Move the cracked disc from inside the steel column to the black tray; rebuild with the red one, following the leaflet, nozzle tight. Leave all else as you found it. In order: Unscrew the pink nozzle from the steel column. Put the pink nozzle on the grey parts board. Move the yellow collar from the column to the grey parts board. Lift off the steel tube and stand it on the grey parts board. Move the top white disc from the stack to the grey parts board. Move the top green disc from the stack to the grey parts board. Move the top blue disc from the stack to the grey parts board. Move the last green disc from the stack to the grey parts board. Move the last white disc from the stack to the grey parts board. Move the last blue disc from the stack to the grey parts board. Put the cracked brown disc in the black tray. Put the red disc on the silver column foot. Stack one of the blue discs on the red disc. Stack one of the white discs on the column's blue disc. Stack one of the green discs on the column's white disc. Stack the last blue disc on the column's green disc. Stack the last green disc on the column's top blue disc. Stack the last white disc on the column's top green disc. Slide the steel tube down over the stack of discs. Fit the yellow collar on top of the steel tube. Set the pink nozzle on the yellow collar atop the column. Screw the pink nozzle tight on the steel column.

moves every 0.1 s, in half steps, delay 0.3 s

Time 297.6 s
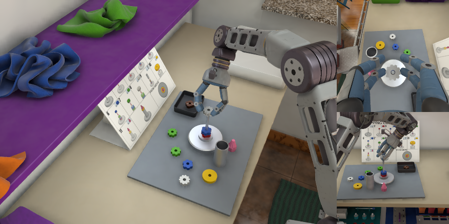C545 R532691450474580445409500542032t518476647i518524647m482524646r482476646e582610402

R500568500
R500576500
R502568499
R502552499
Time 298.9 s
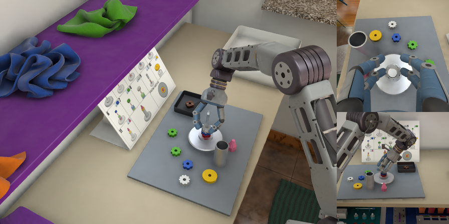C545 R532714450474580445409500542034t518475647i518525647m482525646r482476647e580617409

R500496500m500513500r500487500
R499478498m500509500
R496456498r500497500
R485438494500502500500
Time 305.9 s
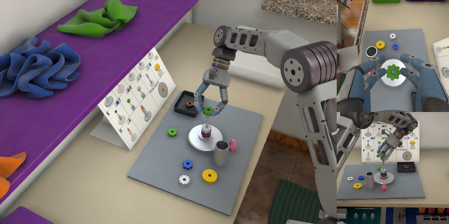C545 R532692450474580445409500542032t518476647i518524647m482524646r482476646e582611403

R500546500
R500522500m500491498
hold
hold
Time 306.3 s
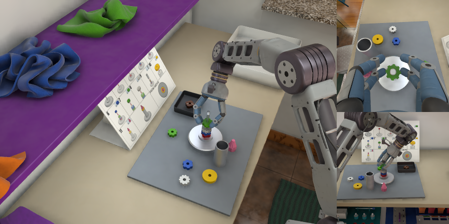C545 R532707450474579445409500542032t518476647i518524647m482524647r482476647e580615407

hold
Rt500499500i500502500m500493497r500506498
R500498500t500495500i500505500m500497498r500502498
Rt500492500i500508500m500501498r500498499
Rt500490500i500510500m500507499r500493499
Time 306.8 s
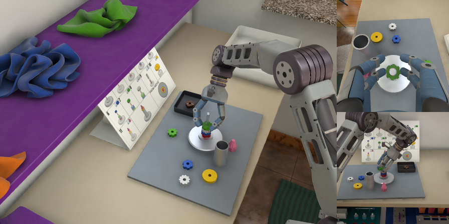C545 R532710450474580445409500542032t518476647i518524647m482524647r482476647e580616408

Rt500490500i500511500m500512499r500487500
R500496500t500490500i500511500m500515501r500485501
R499478498
R495462494
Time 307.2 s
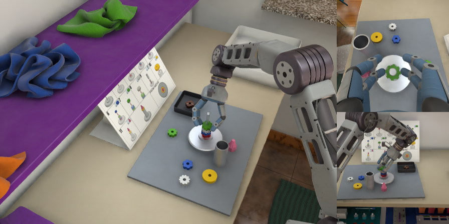C545 R532710450474580445409500542047t518468647i518531647m482526646r482473646e580616408

R482462471500494500500m500503500
R466474445500488500500
R455496426500484500500
R451518421500484500500
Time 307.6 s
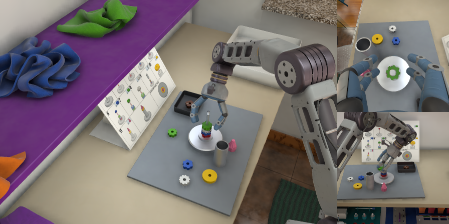C545 R532706450474580445409500542067t518458647i518541647m482541647r482459647e581614406

R450536420499484498500
R453542424500484500500
R460554432500486500500
R467562444498488501500
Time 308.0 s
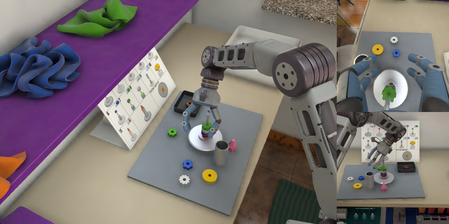C545 R523704436480580443405500533068t518458647i518542647m482542646r482458647e575610399

R481562467
R493550488500498500500
R497528497
R499512498
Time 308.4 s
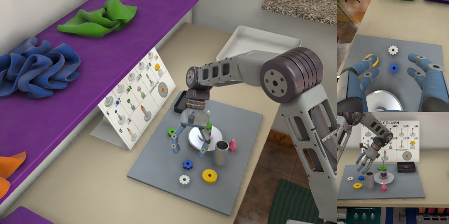C545 R515716421486580441403500522068t518458647i518542647m482542646r482458647e567612396

hold
hold
hold
R501516502t500503500i500497500m500496500r500504500
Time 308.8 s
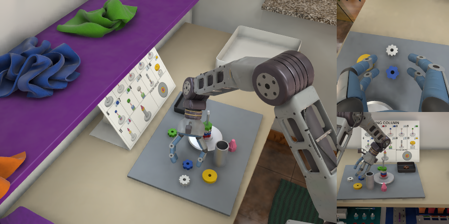C545 R513723419487580441402500521068t518458647i518542647m482542646r482458647e565614397

R501532502t500507500i500493500m500493500r500507500
R500534500t500510500i500490500m500490500r500510500
R500522500t500511500i500489500m500489500r500511500
R500512500t500511500i500488500m500488500r500512500
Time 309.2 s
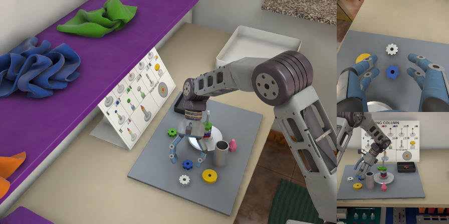C545 R514725420487580441402500522065t518460647i518541647m482540646r482460647e565615398

Rt500502500i500498500m500498500r500502500
Rt500509497i500487496m500488497r500512497
Rt500502500i500498500m500499500r500501500
Rt500504500i500496500m500496500r500504500
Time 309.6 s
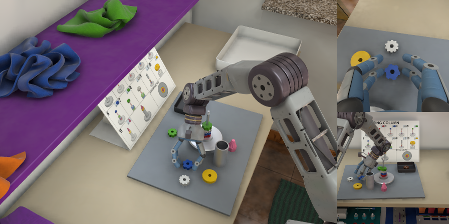C545 R514729420487580441402500522042t518472647i518529647m482529646r482471647e563617399

R500496500t500506499i500490498m500488497r500512497
R500478500t500517493i500474489m500473489r500527489
R498454501t500520491i500470486m500467485r500533485
R501432504t500493503i500510504m500499501r500501501
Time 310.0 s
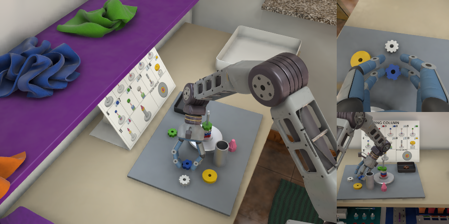C545 R514729420487580441402500522030t518477646i518523646m482525646r482475646e563617399

R504420507
R509412514500502500500m500498501
R511410520500504500500t500496501r500503500
R518412532500508500500m500496500
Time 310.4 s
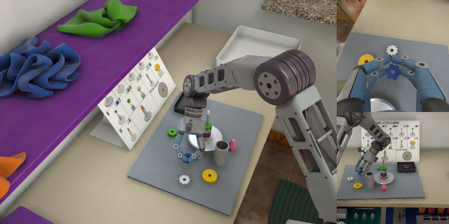C545 R514718420487580441402500522008t518485644i518509642m482525646r482476647e566613397

R527418545500510500500m500496500r500504499
R538430562497512500500m500495499r500505499
R545446574497514500500m500495499
R551460585500518500500r500506499
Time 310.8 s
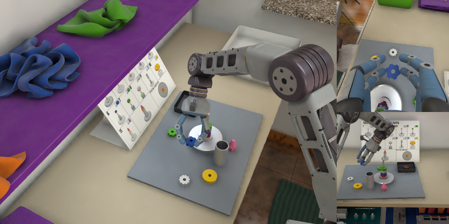C545 R517699426484580442403500526028t518478647i518522647m482525647r482475647e572607392

R551470585500518500500m500494499
R541486569500514500500m500494498r500506498
R528500547500510500500r500507498
R515504524m500493498
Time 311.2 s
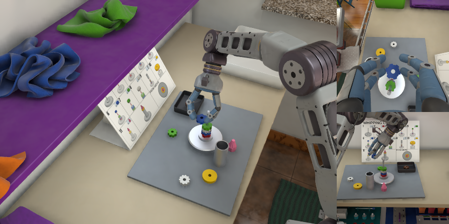C545 R527688442478580444407500537028t518478647i518522647m482525648r482475647e579607396

Rm500493498r500507498
hold
Rm500492498r500508498
hold
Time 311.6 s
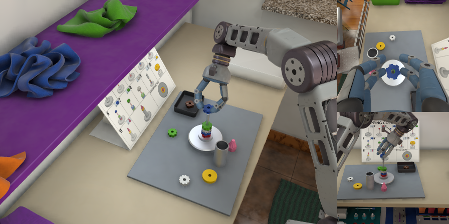C545 R532688451474580445409500542028t518478647i518522647m482524647r482476647e583610402

hold
R500502500t500498500i500502500m500493497r500507497
R502506499
R502508499i500502500
R501510502
R501512502
R500512500
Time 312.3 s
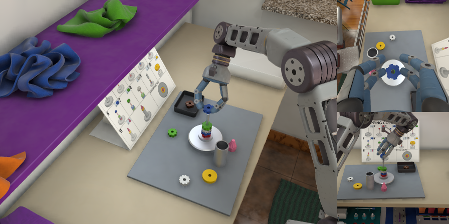C545 R532688450474580445409500542031t518476647i518523647m482524646r482476646e582610402

R500508500r500507499
hold
hold
Rm500493499
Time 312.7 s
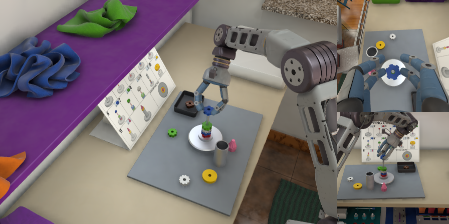C545 R532690450474580445409500542033t518476647i518524647m482524646r482476646e582610402

R500502500
R500518500
R499538498
R499558498
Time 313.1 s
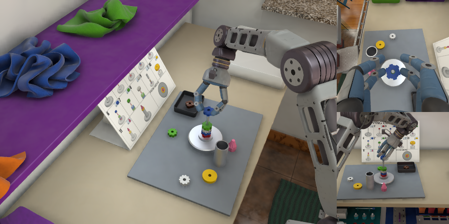C545 R532691450474580445409500542033t518476647i518524647m482524646r482475647e582611403

R500566500
R500554500
R502536499
R500516500
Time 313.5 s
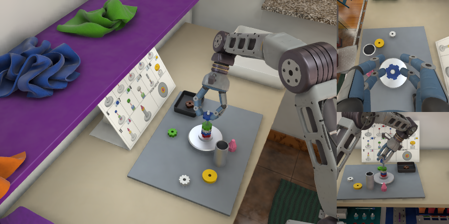C545 R532698450474580445409500542033t518476647i518524647m482524647r482476647e581613404

R500506500
R500502500
hold
Rt500498500i500502500m500495498r500506498
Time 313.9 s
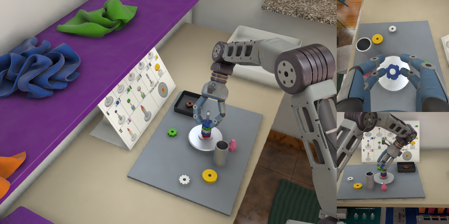C545 R532706450474580445409500542033t518476647i518524647m482524647r482476647e581615407

R500500500t500495500i500505500m500499499r500501498
Rt500492500i500508500m500504499r500497499
R500498500t500490500i500510500m500509499r500491499
Rt500489500i500511500m500514500r500486500
Rt500491500i500510500m500514501r500486501
R500496500t500494500i500507500
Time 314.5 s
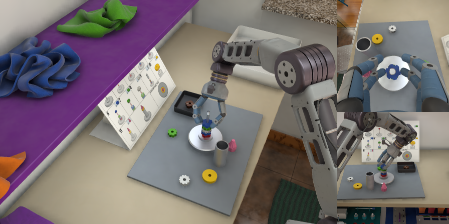C545 R532706450474580445409500542042t518471647i518529647m482526646r482474646e581615407

R500480500
R495464497500502500500
R476458486500512500500
R453466474500522500500
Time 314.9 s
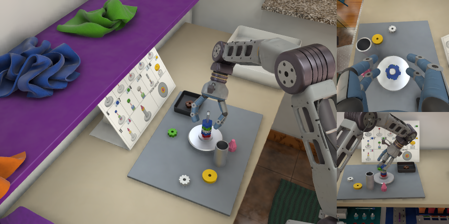C545 R532706450474580445409500542065t518459647i518540647m482540647r482460646e581615407

R438488465500528500500
R432512465500532500500
R433524475500536500500
R437528492500536500500
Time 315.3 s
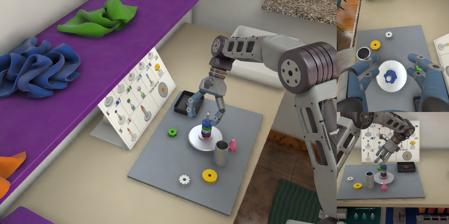C545 R527699448470580448413500549067t518458647i518541647m482542647r482459647e581611402

R442528514500536500500
R449530532500536500500
R454532551500534500500
R458538563501534502500
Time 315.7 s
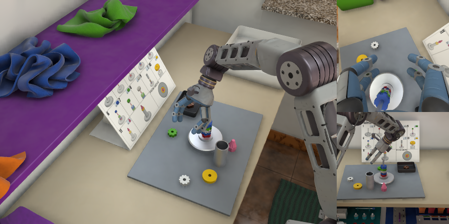C545 R512702443458580456428500569067t518458647i518542647m482542647r482459647e577608397

R465552562501530502500
R474562550501524502500
R486562530500514500500
R495548512
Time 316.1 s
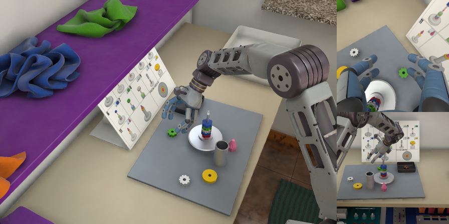C545 R502709453449580468447501585067t518458647i518542647m482542647r482459647e574613401

R498528501503502500500
R500510500
hold
hold
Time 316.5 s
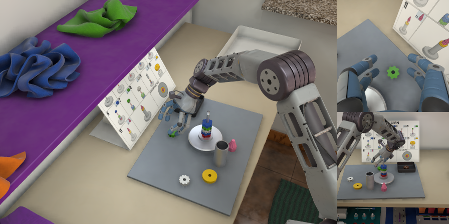C545 R498721460445579473457501590067t518458647i518542647m482542647r482459647e570621407

hold
R501518502t500502500i500498500m500498500r500502500
R501532502t500505500i500495500m500495500r500505500
R501534502t500509500i500491500m500491500r500509500
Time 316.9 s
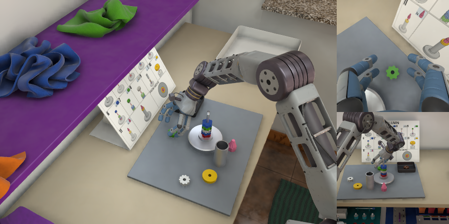C545 R498722460445580475458500591067t518458647i518542647m482542647r482459647e570621407

R501522502t500510500i500489500m500489500r500511500
Rt500511500i500489500m500489500r500511500
R500504500t500511500i500489500m500489500r500511500
Rt500507499i500489498m500490498r500510498
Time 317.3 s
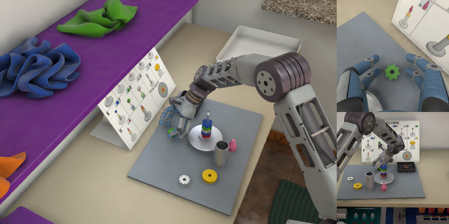C545 R498728461445580475458500591055t518465647i518535647m482536647r482465647e570623409

Rt500517495i500475492m500476492r500524492
Rt500524489i500465483m500464483r500535483
R500496500t500519492i500475488m500467486r500532486
R500478500t500488505i500518507m500499501r500501501
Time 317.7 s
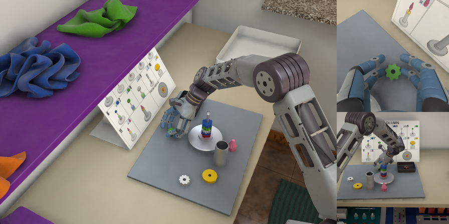C545 R498729461445580475458500591028t518477646i518522646m482525646r482475646e569624410

R502454499m500499501
R504432499500498500500m500498501r500501501
R512418498500494500500m500496500r500503500
R520412496498486501500
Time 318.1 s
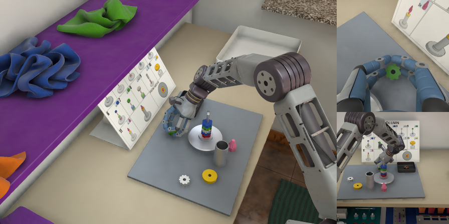C545 R498726460445580475458500591008t518486644i518509642m482525647r482476646e570623409

R529412492498480501500m500495499r500504500
R540416488499474498500r500505500
R551418487500468500500m500495498
R558428486500464500500m500494498r500506498
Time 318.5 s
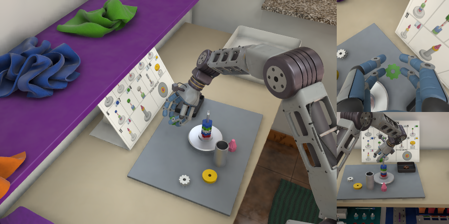C545 R502709460447579471452499588028t518478647i518522647m482525648r482475647e573616404

R561438483500462500500
R563448482497460500500r500507498
R563456482497460500500m500494498r500507498
R561466483499460498500m500493498
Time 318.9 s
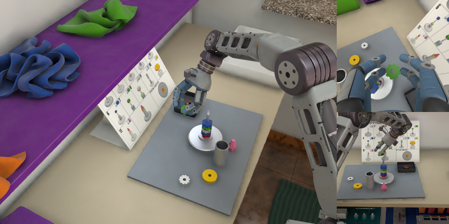C545 R513692456455580460433499574029t518478647i518523647m482524647r482475648e578611401

R559480483500462500500r500508498
R544506487498472501500
R526528491497482500500m500492498r500508497
R512528495499490498500r500509497
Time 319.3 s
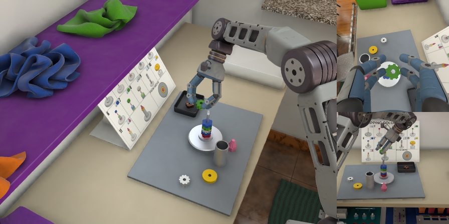C545 R527684452468580449415500552029t518478647i518523647m482524647r482475647e582609401

Rm500491498
hold
Rr500509497
Rm500490497
